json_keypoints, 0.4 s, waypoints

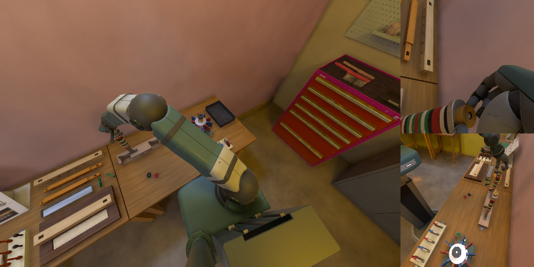R 581 470 291, 23 -13 -97, 48 87 0, 15, tips 17 24 107, 18 64 108, 6 44 74. Base. Camera 5 151 978, 50 -18 -84, -33 -94 0
{"arm": {"points": [553.4, 485.5, 407.3, 572.0, 455.0, 291.4, 589.1, 485.8, 291.4], "thumb": [17.3, 23.8, 106.6], "index": [17.8, 64.4, 108.4], "middle": [6.3, 43.6, 74.4]}, "base": [0.0, 0.0, 0.000]}

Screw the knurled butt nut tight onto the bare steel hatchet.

{"arm": {"points": [582.1, 462.3, 409.5, 564.8, 463.2, 289.8, 589.6, 479.9, 290.1], "thumb": [17.3, 28.8, 104.6], "index": [17.8, 61.4, 105.4], "middle": [6.3, 43.7, 69.7]}, "base": [0.1, 0.0, 0.000]}
